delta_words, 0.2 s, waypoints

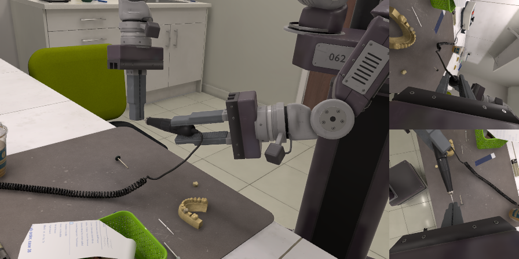R -106 282 674, 4 97 -23, -71 -13 -69, 1. L -8 264 569, -94 24 22, -25 -97 2, 26. Camera 393, 3 42 91, 100 -7 0

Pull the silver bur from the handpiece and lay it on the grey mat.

R left 11 down 4 away 11 cw 1 close 1 L right 0 tipaway 0 close 26
